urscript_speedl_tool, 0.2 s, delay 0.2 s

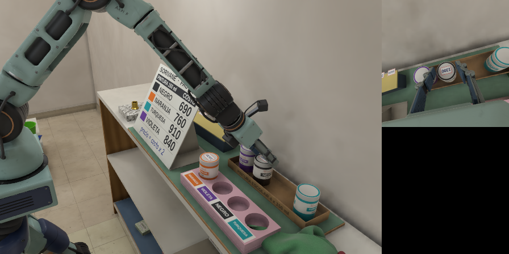R 219 487 769, 57 75 32, 49 0 -87, 62. Base. Camera 597, 1 46 89, 100 -1 0

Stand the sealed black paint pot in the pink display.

speedl(in_tool([-0.001, 0.000, 0.001, 0.00, 0.00, 0.00]), a=5)
rq_move(160)
set_base([0.000, 0.000, 0.00])
